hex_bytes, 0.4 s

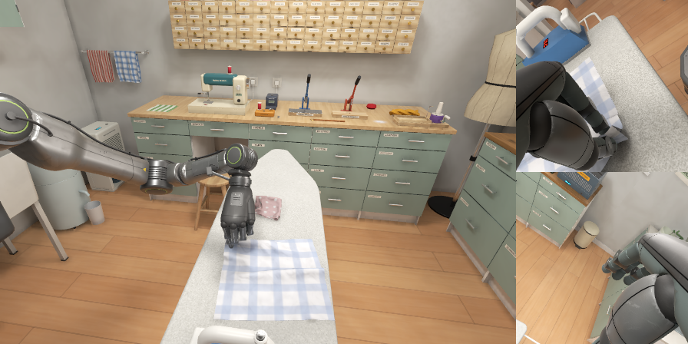R 51 -99 208, 0 100 0, 99 0 -14, 114, tips 18 -13 147, 25 124 148, 5 125 149, -15 125 145, -33 123 122. L -70 551 578, 0 100 -1, 7 1 100, 0, tips 18 -45 148, 21 -62 150, 8 -52 79, -11 -48 72, -25 -48 64. Camera 1469, 0 48 88, 100 -1 0

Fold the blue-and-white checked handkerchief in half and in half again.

8018008008008008000008008008008008008008008008008008008008008008008028067F7800800800FFF8008008008008008008007F27D97F57F87DA7FC7F07E8
